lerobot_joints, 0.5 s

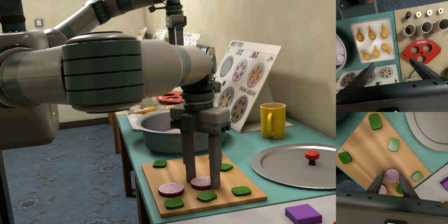R joints 107 68 -109 128 -87 83 21, 459 -352 26, 0 0 -100, 62 -79 0, 55. L joints 125 56 -111 94 -70 98 -144, 584 409 218, 0 0 -100, 0 100 0, 128. Torso joints 563. Base. Camera 244 -1159 391, 17 96 -24, 98 -20 -7
{"right_j1.pos": 106.6, "right_j2.pos": 67.7, "right_j3.pos": -108.8, "right_j4.pos": 128.3, "right_j5.pos": -87.4, "right_j6.pos": 83.3, "right_j7.pos": 21.3, "right_grip.pos": 43, "left_j1.pos": 125.4, "left_j2.pos": 56.1, "left_j3.pos": -110.8, "left_j4.pos": 94.0, "left_j5.pos": -70.3, "left_j6.pos": 97.8, "left_j7.pos": -144.3, "left_grip.pos": 100, "t1.pos": 562.7, "forward.pos": 0.0, "left.pos": 0.0, "turn_left.pos": 0.0}

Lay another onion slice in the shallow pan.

{"right_j1.pos": 111.3, "right_j2.pos": 65.6, "right_j3.pos": -106.7, "right_j4.pos": 128.8, "right_j5.pos": -81.8, "right_j6.pos": 86.6, "right_j7.pos": 23.7, "right_grip.pos": 41, "left_j1.pos": 125.3, "left_j2.pos": 56.1, "left_j3.pos": -110.8, "left_j4.pos": 94.0, "left_j5.pos": -70.4, "left_j6.pos": 97.7, "left_j7.pos": -144.3, "left_grip.pos": 100, "t1.pos": 563.3, "forward.pos": 0.0, "left.pos": 0.0, "turn_left.pos": 0.0}
